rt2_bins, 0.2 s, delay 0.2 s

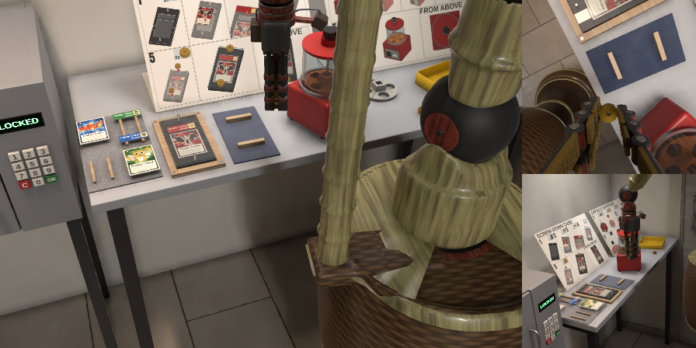R 393 209 143, 0 -2 -100, 98 -19 0, 22. Camera -567 368 775, 75 -10 -65, -13 -99 0

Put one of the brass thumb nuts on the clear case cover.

0 123 166 120 127 127 146 219
